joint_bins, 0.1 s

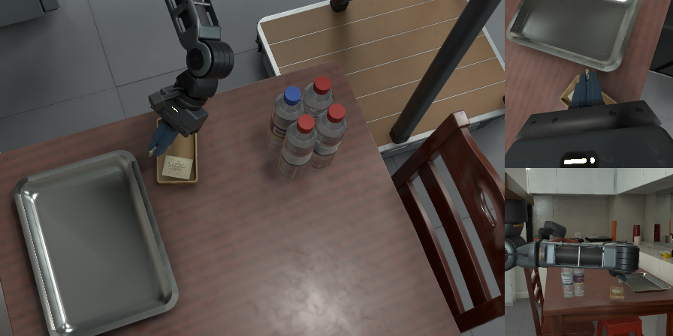R joints 15 87 -99 105 -135 67 74, 866 359 853, 58 31 -75, 48 -88 1, 5. Torso joints 221. Camera 970 926 2198, -19 -32 -93, -94 34 7

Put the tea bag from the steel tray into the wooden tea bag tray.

132 126 127 136 127 132 132 15 128
